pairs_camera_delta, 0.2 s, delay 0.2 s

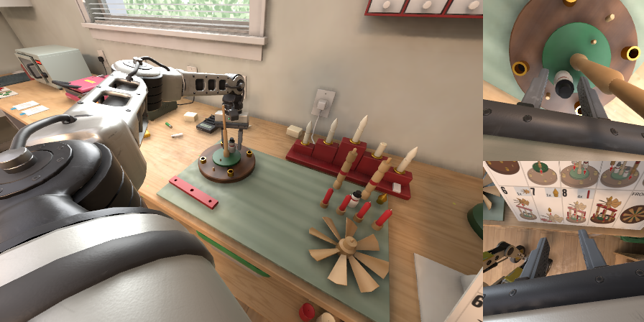R 467 255 61, 12 34 93, 97 16 -18, 44. L -34 -55 675, -3 89 46, -99 -9 10, 44. Base. Head 49 41. Camera 1328, 0 -76 -65

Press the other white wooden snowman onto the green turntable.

R: position x=+0 y=+0 z=+0 | L: position x=+6 y=-18 z=+21 rotation rx=-0.5 ry=-0.7 rz=-0.6 | base forward=+0 left=+0 turn_left=+0.0 | head pan=-0.1 tilt=+0.0
